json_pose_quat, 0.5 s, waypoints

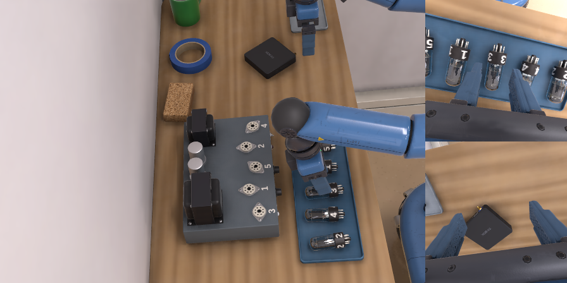R 508 -289 116, 0 0 -100, 0 100 0, 94. L 517 104 67, -28 0 -96, -3 100 0, 42. Camera 635 886 1217, 8 -62 -78, -99 2 -11
{"right": {"position": [0.508, -0.289, 0.116], "rotation": [0.001, 0.000, -1.000, 0.000], "gripper": 0.094}, "left": {"position": [0.517, 0.104, 0.067], "rotation": [0.140, 0.013, -0.990, -0.001], "gripper": 0.042}}

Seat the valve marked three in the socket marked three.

{"right": {"position": [0.508, -0.289, 0.117]}, "left": {"position": [0.507, 0.103, 0.049], "rotation": [0.199, 0.006, -0.980, 0.002]}}
